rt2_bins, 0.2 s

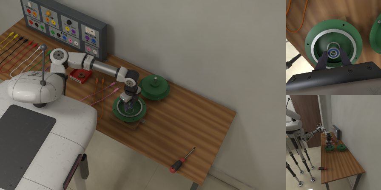R 605 -215 82, 0 0 -100, 91 -41 0, 38. Base. Camera -461 -525 1569, 61 14 -78, 32 -94 8

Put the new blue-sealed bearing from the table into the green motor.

0 128 128 127 128 128 128 190 128 128 128
